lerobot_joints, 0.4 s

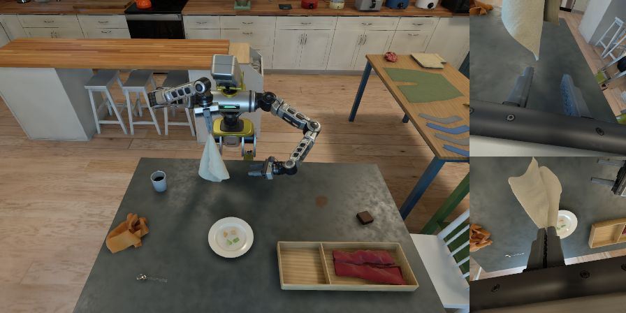R joints 121 27 -77 91 -70 103 -117, 417 -67 423, 23 13 -97, -14 98 10, 2. L joints 63 58 -77 91 150 -67 -93, 418 135 159, -18 -93 -31, -98 19 0, 40. Torso joints 361. Base. Camera 1451 108 1210, -73 -4 -68, -5 100 -1
{"right_j1.pos": 120.7, "right_j2.pos": 26.8, "right_j3.pos": -77.0, "right_j4.pos": 91.4, "right_j5.pos": -70.3, "right_j6.pos": 103.0, "right_j7.pos": -116.6, "right_grip.pos": 2, "left_j1.pos": 62.8, "left_j2.pos": 58.1, "left_j3.pos": -76.9, "left_j4.pos": 90.9, "left_j5.pos": 150.0, "left_j6.pos": -66.6, "left_j7.pos": -93.4, "left_grip.pos": 36, "t1.pos": 361.1, "forward.pos": 0.0, "left.pos": 0.0, "turn_left.pos": 0.0}

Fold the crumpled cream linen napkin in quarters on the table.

{"right_j1.pos": 120.7, "right_j2.pos": 26.7, "right_j3.pos": -77.0, "right_j4.pos": 91.4, "right_j5.pos": -70.3, "right_j6.pos": 103.0, "right_j7.pos": -116.6, "right_grip.pos": 0, "left_j1.pos": 62.8, "left_j2.pos": 58.1, "left_j3.pos": -76.9, "left_j4.pos": 90.9, "left_j5.pos": 150.0, "left_j6.pos": -66.6, "left_j7.pos": -93.4, "left_grip.pos": 36, "t1.pos": 361.1, "forward.pos": 0.0, "left.pos": 0.0, "turn_left.pos": 0.0}
